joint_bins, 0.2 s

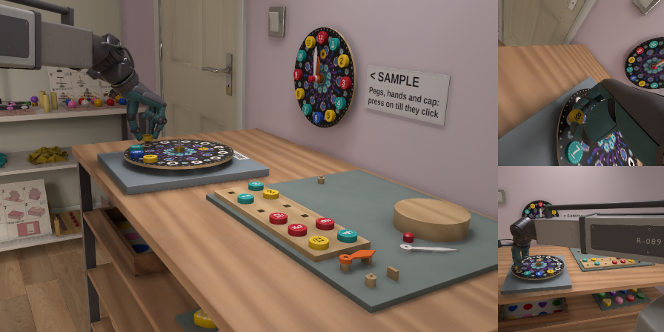R joints -39 82 146 -22 -51 38, 641 423 72, 1 -1 -100, 98 17 0, 23, tips 15 27 121, 25 65 123, 6 65 123, -8 29 64, -17 31 56. Torso joints 705. Base. Camera 137 -738 350, 55 79 -27, 82 -57 2

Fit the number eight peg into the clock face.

128 128 128 128 128 128 22 127 129 128 127 127 128 128 128 128 128 128 128 128 128 128 128 128 128 128
